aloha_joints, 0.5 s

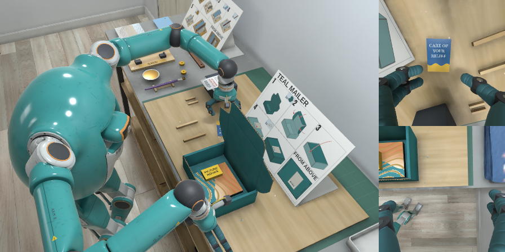R joints 69 80 -36 107 91 -86 102, 502 -299 197, 25 17 -95, 53 -85 -1, 126, tips 0 -86 139, 12 84 141, -12 85 140. L joints 78 65 -58 96 86 -92 54, 505 263 88, -1 0 -100, -99 -12 0, 62, tips 0 40 139, 12 -39 140, -12 -39 140. Torso joints 457. Base. Camera 494 -737 1091, -9 67 -74, 99 13 0
[1.369, 1.141, -1.017, 1.683, 1.498, -1.600, 0.951, 0.49, 0.000, 0.040, 0.139, 0.012, -0.039, 0.140, -0.012, -0.039, 0.140, 1.206, 1.403, -0.631, 1.876, 1.596, -1.506, 1.775, 1.00, 0.000, -0.086, 0.139, 0.012, 0.084, 0.141, -0.012, 0.085, 0.140, 0.457, 0.000, 0.000, 0.000]

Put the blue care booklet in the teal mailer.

[1.322, 1.060, -1.062, 1.614, 1.423, -1.525, 0.957, 0.49, 0.000, 0.040, 0.139, 0.012, -0.039, 0.139, -0.012, -0.039, 0.140, 1.207, 1.405, -0.629, 1.877, 1.597, -1.507, 1.776, 1.00, 0.000, -0.087, 0.138, 0.012, 0.084, 0.140, -0.012, 0.085, 0.140, 0.457, 0.000, 0.000, 0.000]
